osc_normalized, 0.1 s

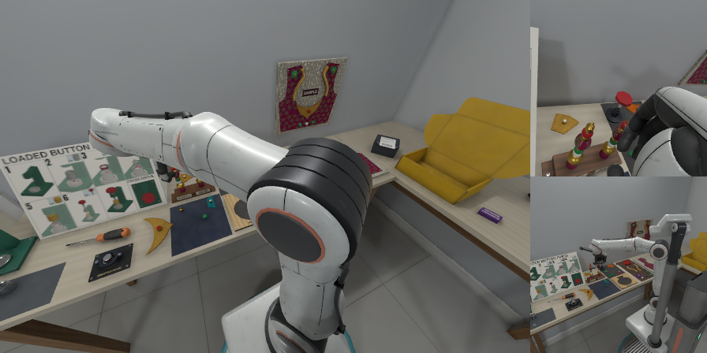R 599 178 175, 15 10 -98, 68 -73 4, 9, tips 24 45 155, 25 89 157, 9 62 105, -14 57 94, -30 56 84. Base. Camera 15 119 595, 67 -34 -66, -45 -89 0

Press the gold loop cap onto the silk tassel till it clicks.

[-0.039, 0.041, -0.116, -0.026, 0.037, -0.177, 0.87, 0.000, 0.000, 0.000, 0.000, 0.000, 0.000, 0.000, 0.000, 0.000, 0.000, 0.000, 0.000, 0.000, 0.000, 0.000, 0.000, 0.000, 0.000]
